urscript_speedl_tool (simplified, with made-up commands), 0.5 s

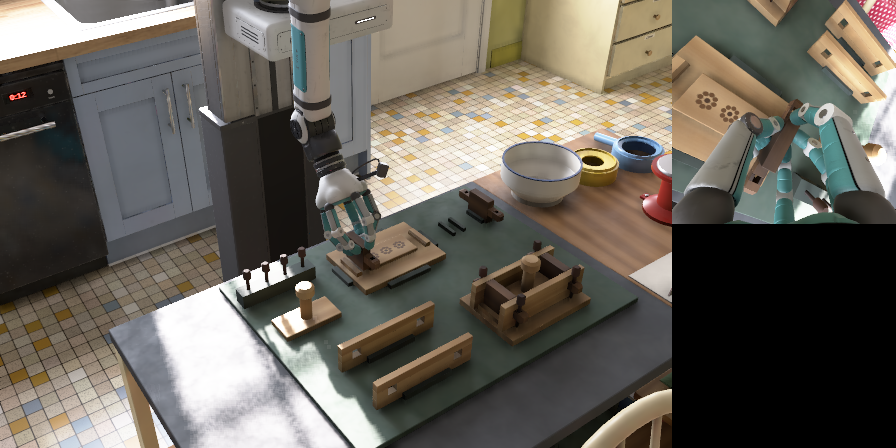R 30 871 1174, 36 78 -51, -92 18 -36, 22, tips 0 -14 147, 24 -7 146, 10 15 147, -14 22 147, -23 -8 146. Base. Camera 956, -1 57 82, 100 2 0

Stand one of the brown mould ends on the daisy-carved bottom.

speedl(in_tool([-0.013, 0.002, 0.015, 0.00, 0.00, 0.00]), a=5)
rq_move(244)
set_thumb([0.002, -0.002, 0.000])
set_index([0.000, 0.000, 0.000])
set_middle([0.000, 0.000, 0.000])
set_ring([-0.002, 0.002, -0.001])
set_little([0.000, 0.000, 0.000])
set_base([0.000, 0.000, 0.000])
